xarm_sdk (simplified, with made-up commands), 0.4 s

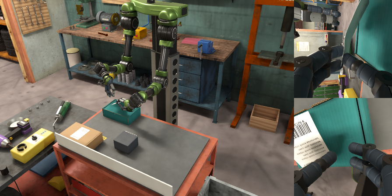R 508 27 986, 6 38 -92, 6 -93 -37, 17, tips 0 -18 146, 12 16 147, -12 16 147. L 542 162 981, 5 -98 -21, -1 21 -98, 0, tips 0 6 144, 12 -6 146, -12 -7 146. Base. Camera 1425 1489 1968, -56 -64 -52, -73 68 -4
right.set_servo_cartesian([508.4, 27.5, 985.5, -158.0, -4.7, 2.0])
right.set_gripper_position(114)
right.move_thumb(0.0, -17.6, 145.7)
right.move_index(11.5, 16.4, 146.8)
right.move_middle(-11.5, 16.4, 146.7)
left.set_servo_cartesian([541.8, 161.6, 981.4, -101.9, -0.2, -176.9])
left.set_gripper_position(0)
left.move_thumb(0.0, 6.2, 144.3)
left.move_index(11.5, -5.9, 146.2)
left.move_middle(-11.5, -6.6, 146.2)
base.move(0.0, 0.0, 0.0)

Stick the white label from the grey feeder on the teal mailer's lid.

right.set_servo_cartesian([498.7, 104.2, 962.4, -158.1, -4.5, 2.5])
right.move_thumb(0.0, -17.3, 145.5)
right.move_index(11.5, 15.9, 146.7)
right.move_middle(-11.5, 15.9, 146.6)
left.set_servo_cartesian([541.1, 162.0, 945.6, -111.6, -0.3, -176.8])
left.move_thumb(0.0, -3.7, 139.4)
left.move_index(11.5, 3.2, 142.3)
left.move_middle(-11.5, 2.4, 142.1)
base.move(0.1, -0.1, 0.0)
